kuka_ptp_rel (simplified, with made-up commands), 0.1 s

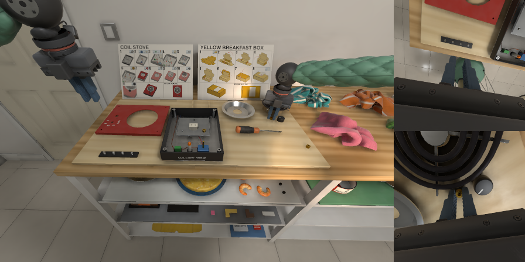R joints 114 54 -124 104 100 -73 69, 771 -352 27, 0 0 -100, -42 -91 0, 13. L joints 103 69 -74 134 106 -103 68, 528 300 264, 14 0 -99, 0 -100 0, 15. Torso joints 589. Base. Camera 145 2 476, 75 1 -66, 2 -100 0

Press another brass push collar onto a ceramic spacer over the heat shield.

R: PTP_REL {A1 0.44, A2 0.09, A3 0.34, A4 0.03, A5 0.35, A6 -0.66, A7 -0.07}
R: GRIP(0.5)
